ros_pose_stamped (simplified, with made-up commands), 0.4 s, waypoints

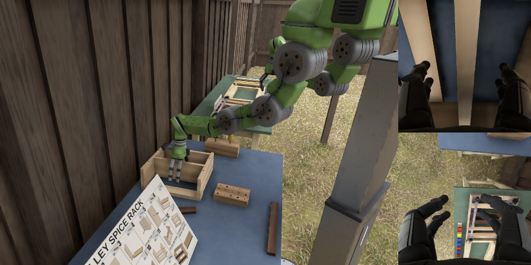R 576 -447 343, 6 -1 -100, 80 59 4, 60, tips 19 -38 146, 18 38 147, -18 38 146, -18 -38 147. L 570 241 49, -4 6 -100, 54 -84 -7, 126, tips 18 74 147, 18 -73 147, -18 -73 147, -18 74 147. Base. Camera -287 912 790, 66 -61 -43, -67 -74 3
right_pose: {position: {x: 0.5765, y: -0.4467, z: 0.3432}, orientation: {x: 0.450, y: 0.893, z: 0.006, w: 0.028}}
right_gripper: {position: 0.0601}
right_thumb: {thumb_x: 0.0187, thumb_y: -0.0378, thumb_z: 0.1462}
right_index: {index_x: 0.0184, index_y: 0.0383, index_z: 0.1467}
right_middle: {middle_x: -0.0184, middle_y: 0.0382, middle_z: 0.1463}
right_ring: {ring_x: -0.0184, ring_y: -0.0383, ring_z: 0.1466}
left_pose: {position: {x: 0.5701, y: 0.2414, z: 0.0489}, orientation: {x: -0.959, y: -0.280, z: 0.009, w: 0.034}}
left_gripper: {position: 0.1261}
left_thumb: {thumb_x: 0.0183, thumb_y: 0.0737, thumb_z: 0.1466}
left_index: {index_x: 0.0184, index_y: -0.0735, index_z: 0.1468}
left_middle: {middle_x: -0.0184, middle_y: -0.0733, middle_z: 0.1467}
left_ring: {ring_x: -0.0184, ring_y: 0.0736, ring_z: 0.1466}
base: {forward: 0.0000, left: 0.0000, turn_left: 0.000}

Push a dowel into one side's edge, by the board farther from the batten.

right_pose: {position: {x: 0.5764, y: -0.4468, z: 0.3433}, orientation: {x: 0.450, y: 0.893, z: 0.006, w: 0.028}}
right_gripper: {position: 0.0599}
right_thumb: {thumb_x: 0.0186, thumb_y: -0.0378, thumb_z: 0.1463}
right_index: {index_x: 0.0184, index_y: 0.0382, index_z: 0.1468}
right_middle: {middle_x: -0.0184, middle_y: 0.0379, middle_z: 0.1463}
right_ring: {ring_x: -0.0184, ring_y: -0.0385, ring_z: 0.1467}
left_pose: {position: {x: 0.5539, y: 0.2402, z: 0.1830}, orientation: {x: -0.960, y: -0.278, z: 0.009, w: 0.032}}
left_thumb: {thumb_x: 0.0183, thumb_y: 0.0740, thumb_z: 0.1465}
left_index: {index_x: 0.0184, index_y: -0.0740, index_z: 0.1466}
left_middle: {middle_x: -0.0184, middle_y: -0.0738, middle_z: 0.1464}
left_ring: {ring_x: -0.0184, ring_y: 0.0742, ring_z: 0.1464}
base: {forward: 0.0000, left: -0.0001, turn_left: 0.000}
